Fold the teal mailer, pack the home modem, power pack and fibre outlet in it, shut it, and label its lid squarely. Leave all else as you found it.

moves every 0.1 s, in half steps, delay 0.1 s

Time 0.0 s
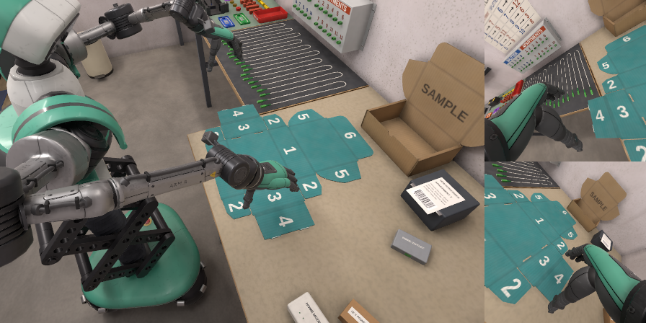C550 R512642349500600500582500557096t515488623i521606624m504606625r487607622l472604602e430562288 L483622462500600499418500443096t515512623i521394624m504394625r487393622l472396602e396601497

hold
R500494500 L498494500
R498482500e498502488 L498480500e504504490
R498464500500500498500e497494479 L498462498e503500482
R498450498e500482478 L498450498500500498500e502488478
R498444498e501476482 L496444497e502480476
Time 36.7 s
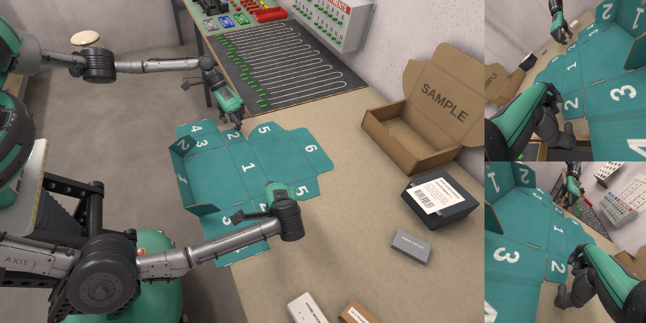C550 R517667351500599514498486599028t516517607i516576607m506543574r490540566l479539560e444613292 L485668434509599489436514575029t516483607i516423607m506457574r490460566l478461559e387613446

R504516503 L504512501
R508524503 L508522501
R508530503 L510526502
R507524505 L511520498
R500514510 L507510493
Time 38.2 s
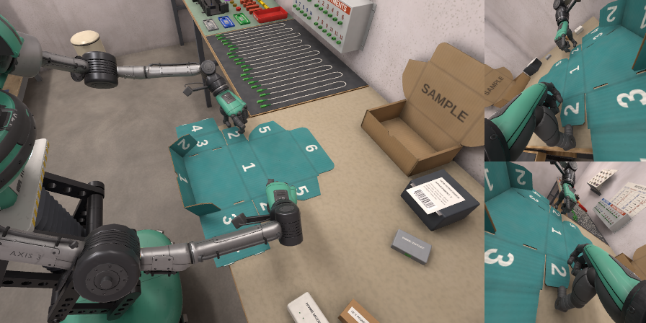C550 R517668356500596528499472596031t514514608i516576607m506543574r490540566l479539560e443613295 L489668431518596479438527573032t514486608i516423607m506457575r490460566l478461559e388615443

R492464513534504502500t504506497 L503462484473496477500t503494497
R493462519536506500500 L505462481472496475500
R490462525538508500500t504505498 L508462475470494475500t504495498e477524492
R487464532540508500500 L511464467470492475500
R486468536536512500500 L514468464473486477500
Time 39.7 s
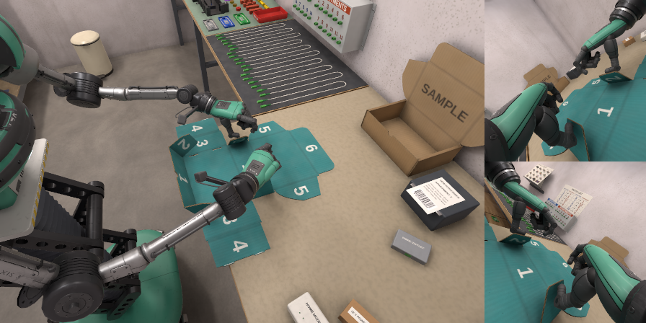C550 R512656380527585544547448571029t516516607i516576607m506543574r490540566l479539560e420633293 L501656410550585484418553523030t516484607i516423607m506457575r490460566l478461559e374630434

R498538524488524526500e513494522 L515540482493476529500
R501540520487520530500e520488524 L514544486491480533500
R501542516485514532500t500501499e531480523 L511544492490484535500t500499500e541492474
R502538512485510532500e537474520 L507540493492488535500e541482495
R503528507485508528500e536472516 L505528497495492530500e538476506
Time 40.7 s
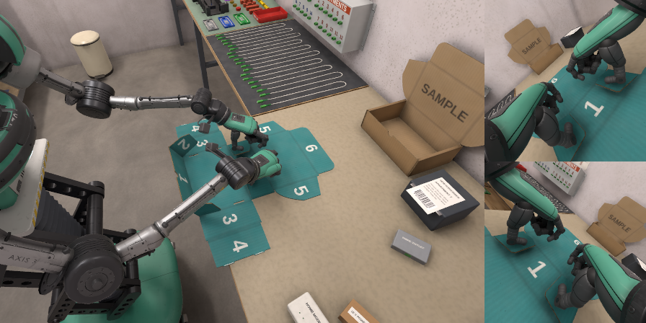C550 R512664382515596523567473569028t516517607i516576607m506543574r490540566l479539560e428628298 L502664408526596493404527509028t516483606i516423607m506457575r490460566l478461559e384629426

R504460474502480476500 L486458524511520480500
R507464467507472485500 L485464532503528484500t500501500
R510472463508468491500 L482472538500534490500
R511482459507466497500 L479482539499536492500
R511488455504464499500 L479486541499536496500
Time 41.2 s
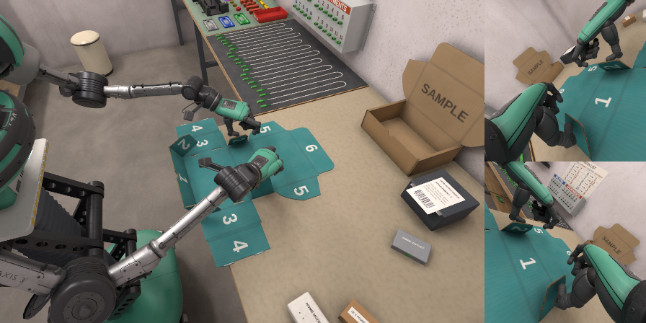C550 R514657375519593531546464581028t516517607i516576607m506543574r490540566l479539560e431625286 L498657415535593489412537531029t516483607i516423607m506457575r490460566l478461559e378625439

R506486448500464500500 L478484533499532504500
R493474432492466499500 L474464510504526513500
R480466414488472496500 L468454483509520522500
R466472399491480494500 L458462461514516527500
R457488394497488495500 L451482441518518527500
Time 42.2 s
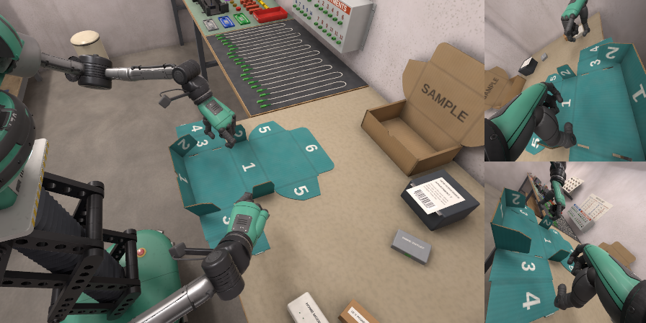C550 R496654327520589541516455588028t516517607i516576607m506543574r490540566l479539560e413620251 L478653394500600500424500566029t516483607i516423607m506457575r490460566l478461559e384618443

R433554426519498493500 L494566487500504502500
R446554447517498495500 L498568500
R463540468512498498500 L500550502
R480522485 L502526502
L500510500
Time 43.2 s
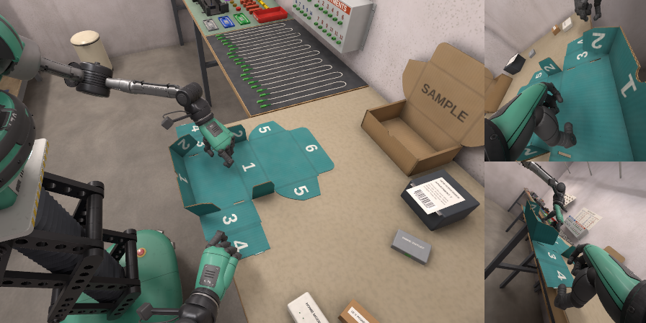C550 R486664318523582552513445582028t516517607i516576607m506543574r490540566l479539560e397625249 L478667394500600500425500566029t516483607i516423607m506457575r490460566l478461559e382621440

R504544503512500498500 L502540500
R505544509514500498500 L502542502
R503536521512502498500 L502530502
R503522531509502497500 L500516502i500500501
R506510535e508508515
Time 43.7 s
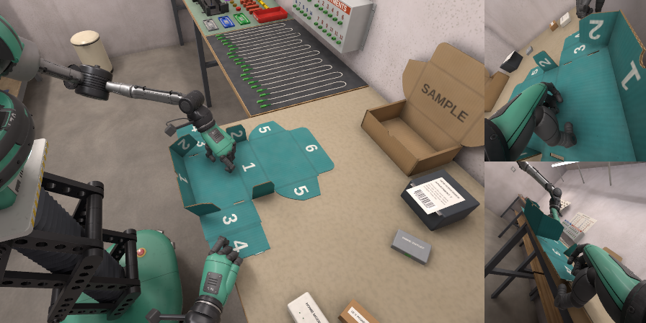C550 R486673322525576560512436576028t516517607i516576607m506543574r490540566l479539560e397631258 L478673394501600500425501566029t516483606i516423607m506457575r490460566l478461559e382623439

R509500534
R504482523500496500500
R500466512500492500500
R497450508500488500500
R496442512500486502500 Li499501501
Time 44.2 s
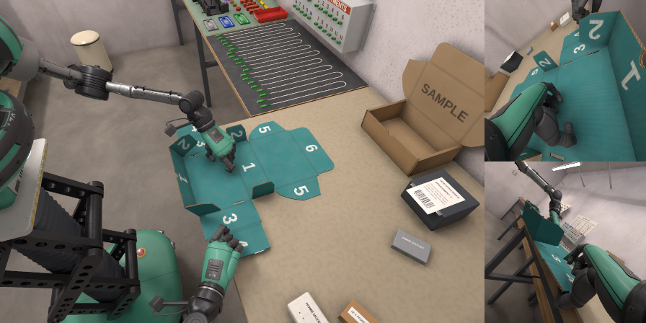C550 R487667327522576562509436576028t516517607i516576607m506543574r490540566l479539560e399630257 L478673394501600500425501566029t516483606i516423607m506457575r490460566l478461559e382623439

R493434519498482502500
R489432529493480503500 Lt499500500
R485434542487480504500t500501500
R483438554481482507500e546468479
R480448560472484508500e555464483
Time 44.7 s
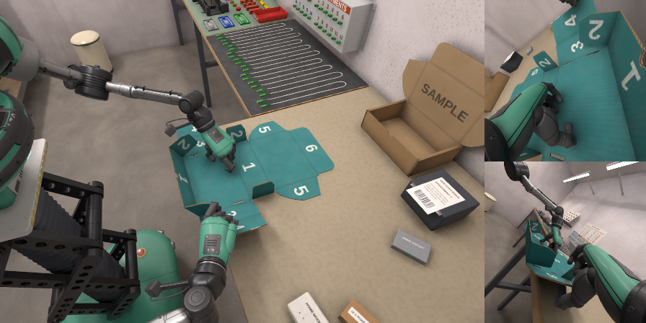C550 R482649337508583555497445583028t516517607i516576607m506543574r490540566l479539560e407624252 L478673394501600500425501566029t516483607i516423607m506457575r490460566l478461559e382623439

R480458562466486507500e562464492
R480472562463486504500t501500500
R480482558461488504500 Li500500501
R483492554461488504500
R483496554461490504500
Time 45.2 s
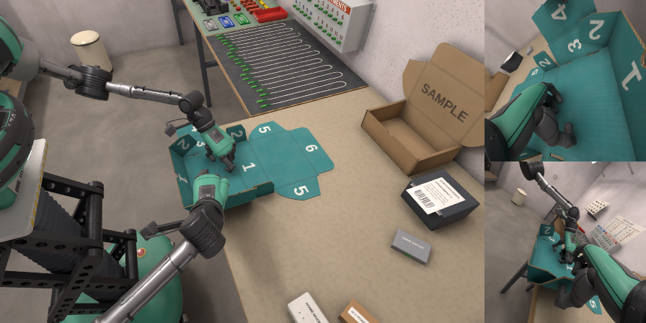C550 R476645349501596528489472595028t516517607i516576607m506543574r490540566l479539560e423617255 L478673394501600500425501566029t516483607i516423607m506457575r490460566l478461559e382623439

R483500556461492502500
R480504558462494500500
R483510554466498498500 Li499499502
R487512540474500498500
R498508510496502501500t501501499
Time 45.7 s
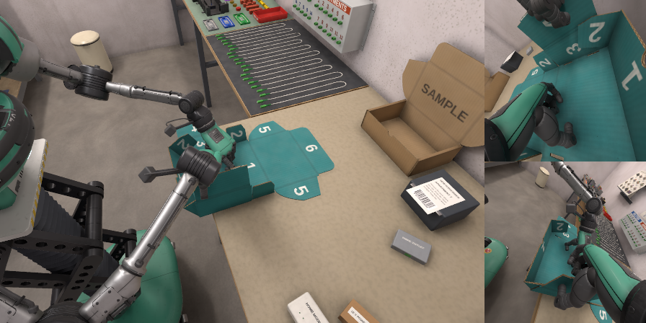C550 R472645360501600497485503599028t516516607i516576607m506543574r490540566l479539560e436615269 L478673394501600500425501566029t516483607i516423607m506457575r490460566l478461559e382623439

R512502476515502505500
R523496445530504505500 L498516502502500502500t498500501
R530492428536506506500
R534486418534508503500
R536480419524510502500 L498516502
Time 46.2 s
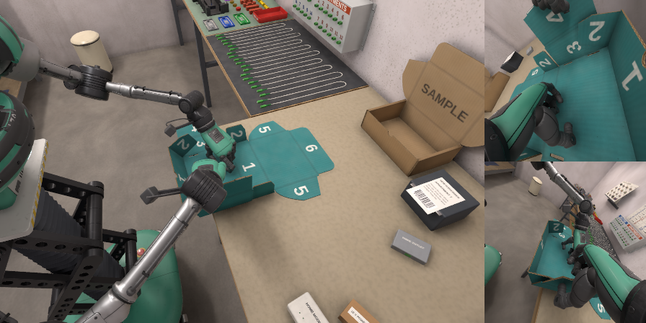C550 R476644348498598518489482598027t517518606i516576607m506543574r490540566l479539560e427615257 L478673394501600500425501566028t515483607i516424607m506457575r490460566l478461559e382623439

R532478428514510502500
R529480444508512501500t499499500 L498512502
R520488487500514502500 L498494502t500501501
R513496534494514501500 L497470504t500501500
R509500572488512502500 L501436508500500498500
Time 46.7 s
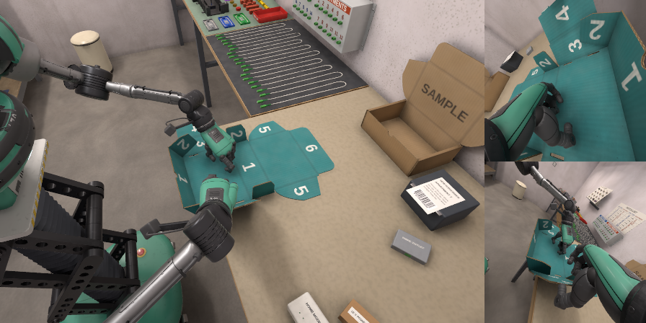C550 R482640340500597523500477597028t516517607i516576607m506543574r490540566l479539560e425612251 L478671394500600500425500566029t515484607i516422609m506457575r490460566l478461559e382622440

R506500588484512501500 L501410518497498493500t501500499i500500499
R505498594482510499500 L498400536494498489500
R503498594484510499500 L495406558492496485500i500501499
R503500594484510499500 L487428579489494478500
R503502592484508499500 L475456593488494474500
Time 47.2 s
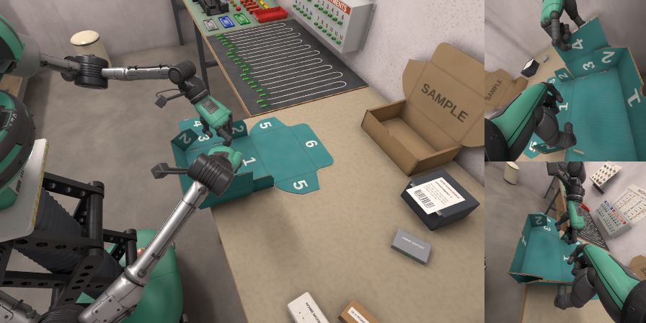C550 R484640363500600509509491599028t516517607i516576607m506543574r490540566l479539560e436615270 L477648405512599495424513563029t516483607i516423608m506457575r490460566l478461559e376618449

R503502582486506500500 L459486601488494476500
R504504565488506500500 L448506605487496478500
R501516541 L443520602489496480500
R499534516 L438528597489496480500
R500560502500500498500 L428538581487498478500
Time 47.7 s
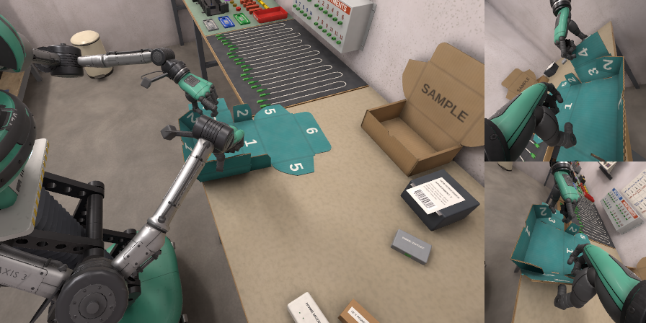C550 R485645377500600500513500599028t516517607i516576607m506543574r490540566l479539560e441615284 L464650433534593485426536557029t516483607i516423608m506457575r490460566l478461559e350614458

R500576500 L418548566488498476500
R500586500 L406560539487500480500
R498582500 L402570515487502482500
R498578502 L423562500490502484500t503500500
R504548501t501500500 L444540495494502489500t502500500
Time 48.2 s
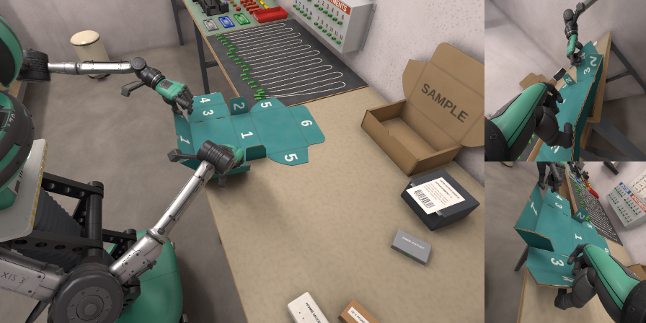C550 R484663377500600501512499599028t515517607i516576607m506543574r490541566l479539560e437620284 L444661440549584478434552554029t515483607i516423608m506457575r490460566l478461559e326617450

R502524500 L469520493t502500500
hold
Lt502501500
Rl500499499
L500500498t502501500
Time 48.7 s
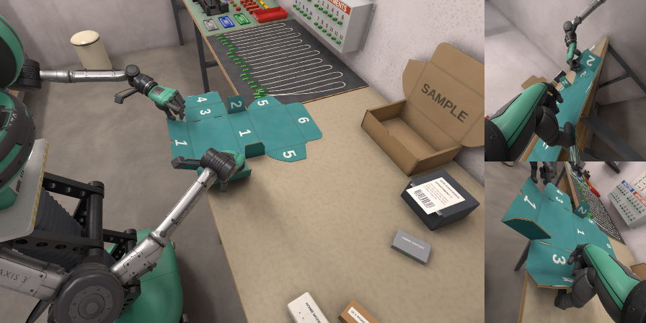C550 R485665377500600501512499599028t516517607i516576607m506543574r490540566l479539560e436620284 L440663440551583477435554554028t516483606i516423608m506457575r490460566l478461559e323619447

L500488498
L502472498t502501500
Rt502500500r500499499 L504460501e497480518
R500500500 L506454501e499476520
R500490498 L508458503e499480518
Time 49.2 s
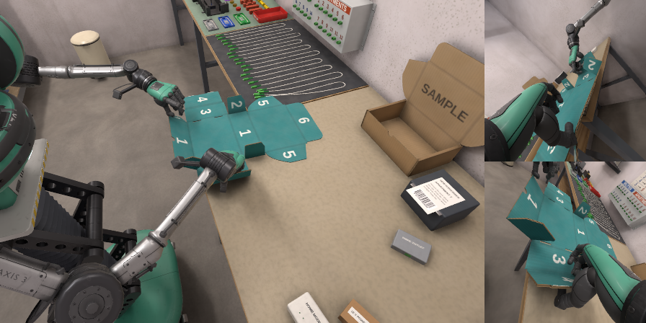C550 R484665377500600501512499599028t517517607i516576607m506543574r490540566l479539559e436620284 L441655439550583477435554554029t518484607i516423608m506457575r490460566l478461559e323615450

R502480498 L508462503t499500500e502486514
R503472496 L510466504e504488513
R503468496t499500500 L512466502e506486513
R503466494 L514466502t499500500e508486515
R503466494502498500500l500500501 L514466502e510488516
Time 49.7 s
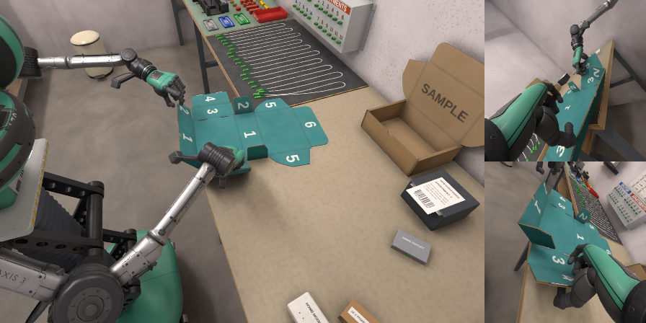C550 R485659376501600500513499599028t517517607i516576607m506543574r490540566l479539559e437619283 L443647440550583477435554553029t517483607i516423608m506457575r490460566l478461559e324612454

R503466494506492501500 L515464507e512488516
R503468492508486501500r500501500 L516464511e514486516
R505472493512482500500 L518464515
R508474491516478499500r500501501 L517466517
R505482493514480500500 L514474514
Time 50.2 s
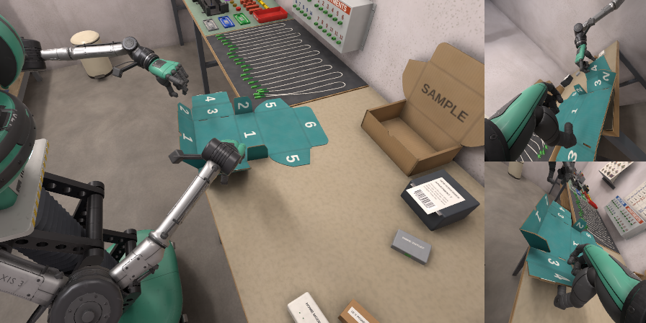C550 R486651375500600509500491600028t516517607i516577607m506543574r490540566l478539560e438617281 L448638443550583477435554554029t516483607i516423608m506457575r490460566l478461559e327608458

R503488494510484500500 L509484510
hold
R500498498502498500500 L502498502
R500500500
hold
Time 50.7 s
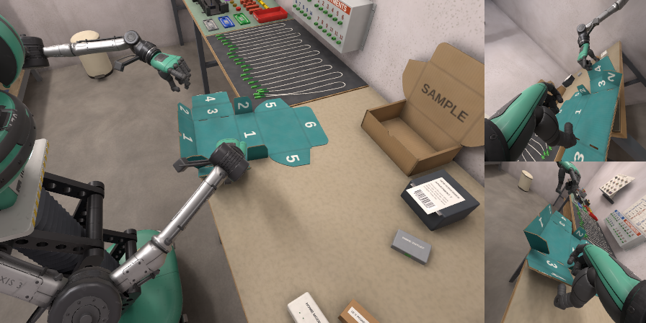C550 R486650374499599514493486599028t516517607i516576607m506543574r490541566l478539560e438617281 L449636445550583477435554553029t516483607i516423608m506457575r490460566l478461559e329608459

Rt500503500i500497500 L500500498t500498500i500503500
R500500498t500505500i500495501 L497500493500494502500t501495500i501505500
R500502498502500500500 L496502487499488506500
Rt501504500i501495500 L493504483499484508500t500498499i500502499
R498502498504502501500i501495500 L493506479496480510500t500496499i501505498m500500498r500500498l501500499
R500500498504502501500 L492508476496476510500t500499500i500501500m500500499r500500501l501500500e482446521
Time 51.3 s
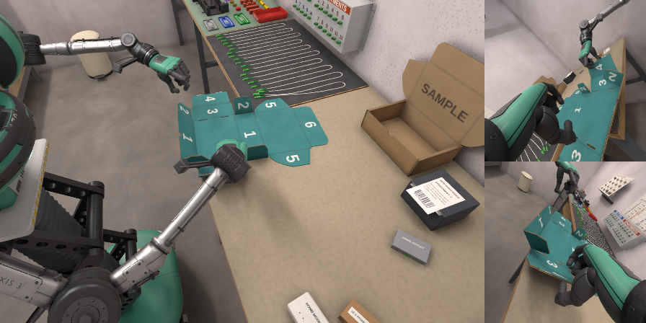C550 R487650374499599515493485599019t517522607i517570608m506543574r490541566l478539560e438617280 L448637442549585480429552547022t517479606i517428608m506457574r490460566l478461559e325603461

R501502496504502501500t500502500 L492510476498476510500t500499500i501504499r500500499
R501502496506502499500 L492514476498478510500i499498501m500500501r500500501l500500501
R501504496506504499500t500501499i500497499m500500499r500500499l500500499 L493516479499480508500e510434526
R501504496508504501500t500501500i500500499m500501500r500499500 L492518476497482508500e498496500
R501504496508504501500t500502499i500498499m500500499r500500499 L492520476497480508500i500499500e481564469
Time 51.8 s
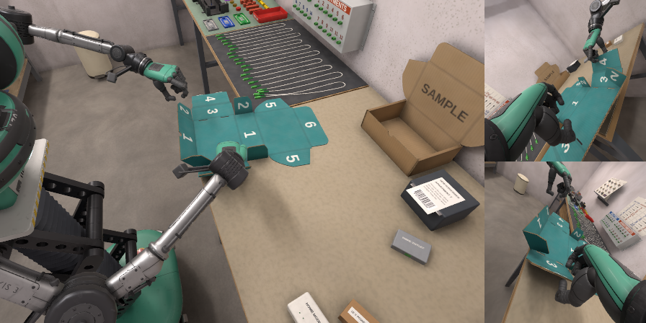C550 R487651373499598521496479598015t517525606i517566607m506544574r490540566l478539559e436619278 L446641436544589488416546530020t516477606i517429608m506457574r490460566l479461560e325589466

R499506494508504499500t500501500i500501500m500500501r500500501 L489528480499478508500
R499504494508504499500 L489532482499480508500i500501500
R501504496510504500500 L486544486499486506500t500499500
R501504496508502501500 L487554490499492504500t501496499i501505498m500500498r500500498l500500499
R500504498506502501500r500500499 L491564494t500499501i500501500m500500501r500500499l501500500
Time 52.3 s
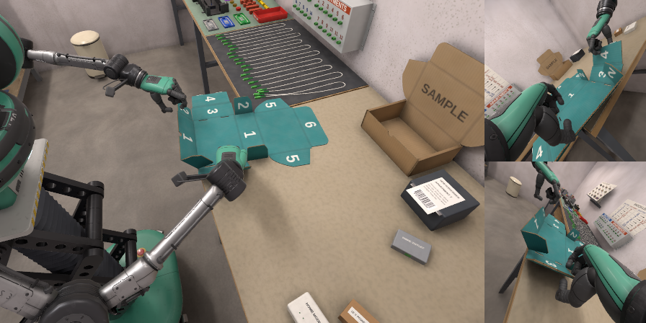C550 R487652372500596528499472596014t517526606i518567607m506544574r490540567l478539559e433621276 L443649432541591492411542517019t517477606i517429608m506456574r490460566l479461560e319608454

R500502498504502501500 L498566500t500497500i500503499m500500499l500500499
R498502498 L510558504t500500501i500501501m500500501r500500501l500500501
R500500498502500500500 L521544506t500498499i500503499l501500500
R500500500502500500500 L522524504t501494498i501506498m500500497r500499498l500500498
Lt501500500i500500501m500500501r500500501l501500500
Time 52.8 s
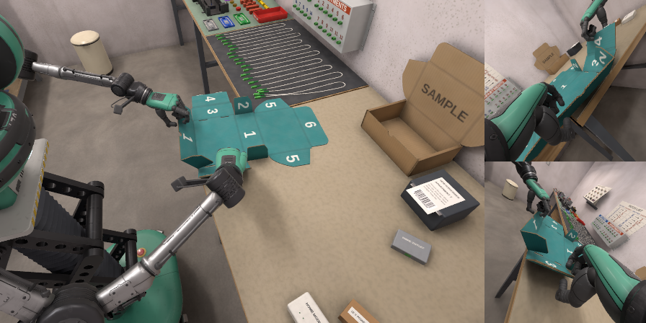C550 R487652372500595530500470595014t517526606i518567607m506544575r490540566l478539559e432622275 L445663432540591492410541517014t517474606i517433607m506457574r490460566l479461559e323613452

R500500500 Lt500501501m500500501r500500501l500500501
Li500499501
Rt500505500i500496500 Lt500496500i500505500
hold
Ri500495500 Lt500496500i500505500
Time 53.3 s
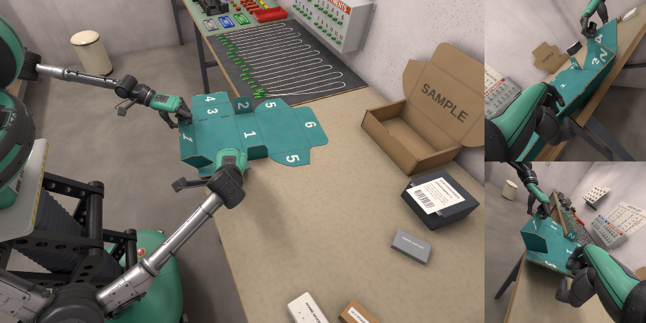C550 R487652372500595531500469595011t517528606i518565607m506544574r490540566l478539559e432622275 L445664432540591492410541517010t517471606i518436608m506457574r490460566l479461560e323613452

Ri500495500 Lt500497500i501505500
Rt500501500 Li501505500
Rt501502500i501495500 Lt500498500i501505500
Rt501503500i501495500 Lt500497500i500505500
Rt500503500i500495500 Lt500497500i500505500
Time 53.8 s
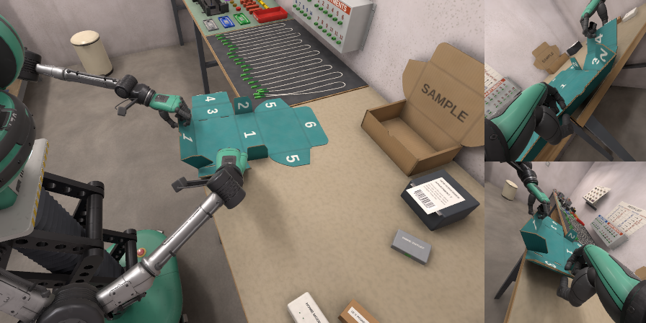C550 R487652372500595531500469595003t518532606i518559608m506544574r490540566l478539559e432622275 L446664432540591492410541517002t517466606i519444608m506457574r490460566l479461560e323613452

Rt500503500i500495500 Lt500497500i500505500
Rt500503500i501495500 Lt500501500i500501500
Rt500501500 Lt501497498i501504497m500500499r500500499l500500499
Rt500502498i500498498m500500499 Lt501492495i502508494m500500497r500500497l500500497
Rt501506496i501494495m500500497r500500497l501501498 Lt501489494i502510493l501500497
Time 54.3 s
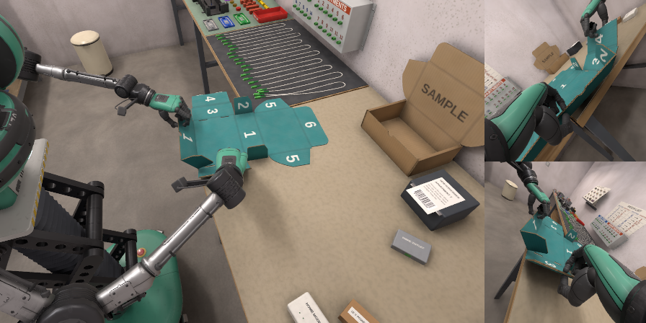C550 R487652372500595531500469595000t518535607i519553609m506544574r490540566l478539559e432622275 L446664432540591492410541516000t518465606i519446608m506457573r490460566l479461559e323613452

Rt501510494i502491493 Lt501490495m500500497r500500497
R502498490m500500497r500500497l501501497 L500500488500498500500t500490495i501511494m500500497r500500497l501499497
R506498475500498500500t501511495i502490495m500500497r500500497 L499502469500496502500i500511493m500500497
R509498457500496500500m500500497r500500497l500500498 L496502451500496502500m500500497r500500497l500500498
R511500445500494500500m500500497r500500497l500500498 L496502439502494500500m500500497r500500497l500500498
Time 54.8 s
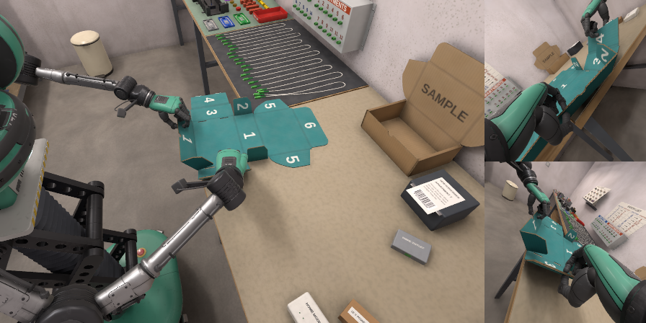C550 R487652369500595531499469595000t518536606i519553608m506544570r490540562l479540556e431621273 L446664428540591493410541514000t518464606i519446608m506457568r490460561l479460555e322619446

R512500441500494500500i502490493m500500497r500500497l500500498 L497500433502494500500
R514500439500494500500 L497500433500494500500m500500497r500499497l500499498
R514500441500492500500m500500497r500501498l500501498 L497500433500494500500
R514500441498492500500 L497502433500494500500
R514498441498494500500m500500497r500501498l500501498 L499500433500494500500m500499498r499499499l500499499
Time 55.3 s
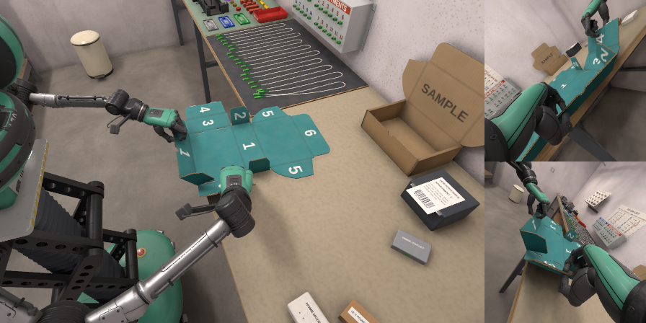C550 R491652353498595531492468595000t518537606i520553608m506544565r490541558l478541552e430619266 L445664410541591496409541509000t518464606i519447608m506457564r490459557l479459552e320631426

R512498441498494502500 L499500433500494502500
R512498441500492502500 L497500433502494502500
R514500441500492500500m500501499r499501499l500501499 L497500433502494500500m500499500r500498499
R513500447498494500500 L498500439500494500500
R509500455498496500500 L498500447500496500500e499504455
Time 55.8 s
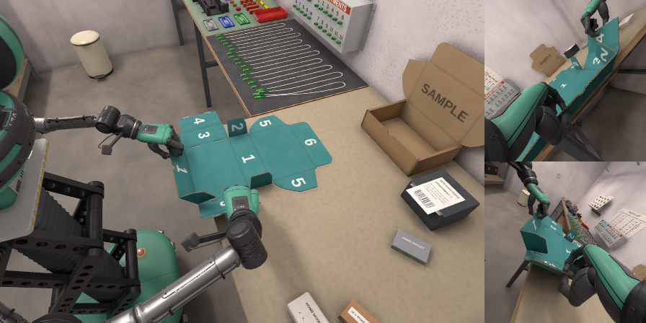C550 R493652339496595531487469594000t518537606i520553608m506545563r490542556l478542551e429617262 L445663393541591499409541503000t518464606i519447608m506455563r490457556l478458551e319636405

R507498471 L500500465500498500500e501502484
R504498487500498502500 L499502484
L498502498
hold
R500500502498500500500t501509495r500501500
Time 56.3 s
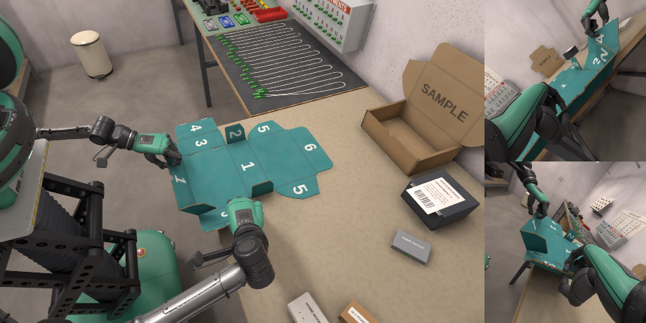C550 R494652335495595531486468594000t518537606i520553608m506545563r490542556l478542551e430616261 L445663388541591499409541502000t518464606i519446608m506455563r490457556l478458551e319636402

Rt500504498i500495497
Rt499500500i500500501r500499500
Rt500499500i500501500r500499500
Rt500498500i500502500
Rt500498499i500503499
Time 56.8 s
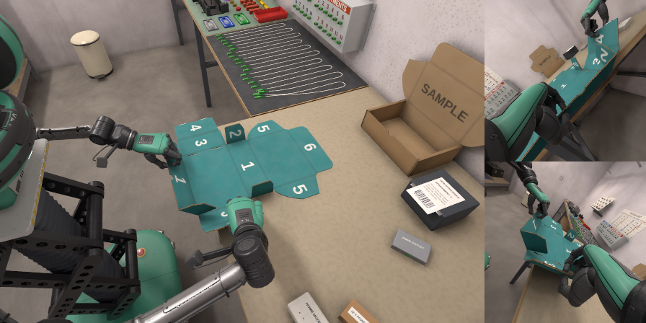C550 R494652335495595531486469594000t518535606i520554608m506545563r490542556l478542550e430616261 L445663388541591499409541502000t518464606i519447608m506455563r490457556l478458551e319636402

Rt500497500i500504500
Rt500492501i499511500m500499505r500499504l500499501
Ri498509500m500498507l501498505
Rt500497500m500498508r500499507l500498504
Rm500500506l501498506
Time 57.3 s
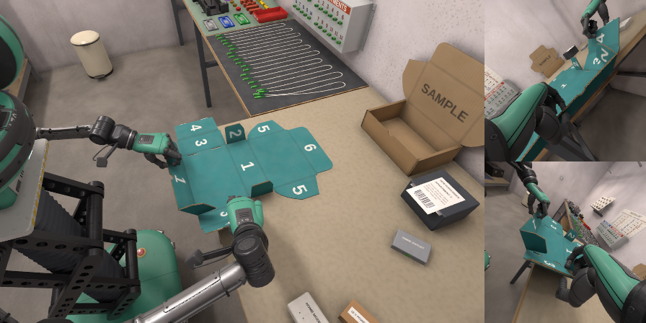C550 R494652335495595531486469594011t518528607i518565608m506543571r490540562l478540555e430616261 L445663388541591499409541502000t518464606i519447608m506455563r490457556l478458551e319636402

Ri499501500m500501504r500499503
R500498500r500500502l501500504
Rt499500500r500500502l500500502
Rt499499500m500500501
R501490496t499493501i499506500r500500501
R504476490498500500500t498489501i498511500e506484487
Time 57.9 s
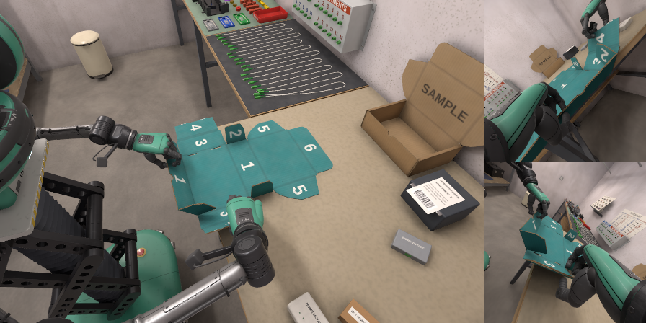C550 R494652335495595531486469594012t517528607i517566608m506544574r490540565l478539559e430615261 L445663388541591499409541502000t518464606i519447608m506455563r490457556l478458551e319636402

R507460481492500499500t497486506i498515506
R510450473488500498500t497485512i498517515
R506448489482500497500t499488514i499513514
R499452520478498496500t501493509i500506508
R489460555474496496500
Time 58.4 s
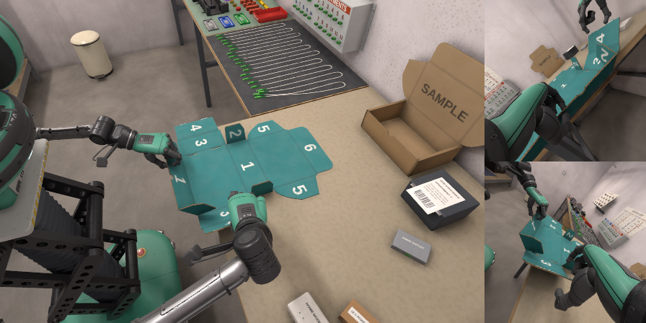C550 R496640332497598519485481597046t515506622i515590623m506544574r490540565l478539559e434609258 L445663388541591499409541502000t518464606i519447608m506455563r490457556l478458551e319636402

R484468576472496496500
R480476588474498496500t500498501
R479482592482498497500
R477494590490496498500
R476508587496496499500
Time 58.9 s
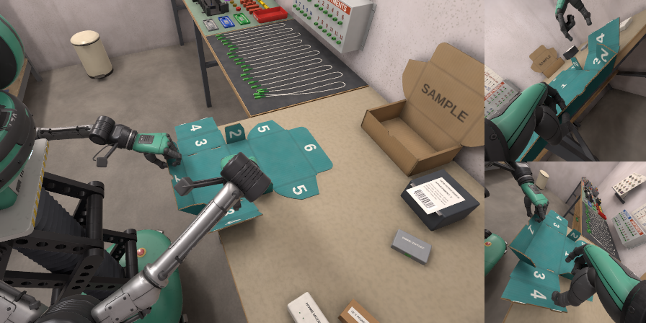C550 R491635350500600501482499598047t515504623i515589624m506544574r490540565l478539559e443607272 L445663388541591499409541502000t518464606i519447608m506455563r490457556l478458551e319636402

R474522583
R475534579500498498500
R478546571500496498500
R480558564502494500500
R482572550502492500500
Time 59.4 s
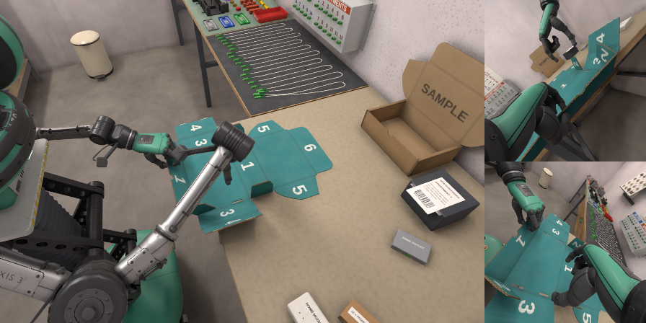C550 R485643371500600499479501598047t515504623i515589624m506544574r490540565l478539559e444612285 L444663388541591499409541502000t518464606i519447608m506455563r490457556l478458551e319636402

R486580534500492500500
R493578521500492498500
R496566510
R497554504
R500548500
